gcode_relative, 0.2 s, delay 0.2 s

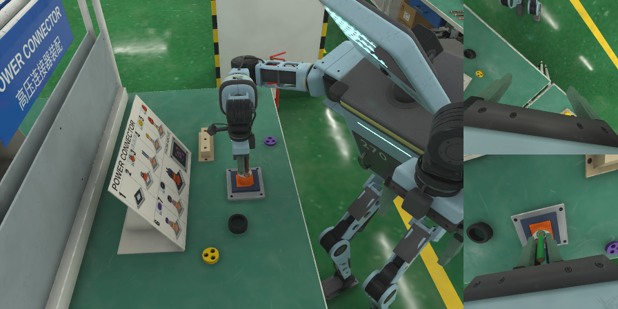R 412 -303 90, 0 0 -100, -50 -87 0, 22. L 431 257 375, 0 0 -100, 0 100 0, 110. Base. Camera 882 421 898, -39 -64 -66, -84 54 -3

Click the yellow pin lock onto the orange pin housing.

T1 G91 G1 X-0.3 Y-0.1 Z18.0
